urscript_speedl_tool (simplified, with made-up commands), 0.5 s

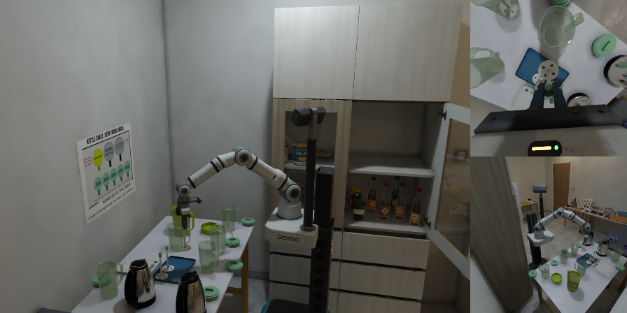R -291 963 1998, -1 100 0, 36 0 -93, 17. Base. Camera 1255, 0 27 96, 100 1 0

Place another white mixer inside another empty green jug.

speedl(in_tool([0.168, 0.048, -0.069, 0.01, 0.00, -0.04]), a=5)
rq_move(254)
set_base([0.000, 0.000, 0.000])
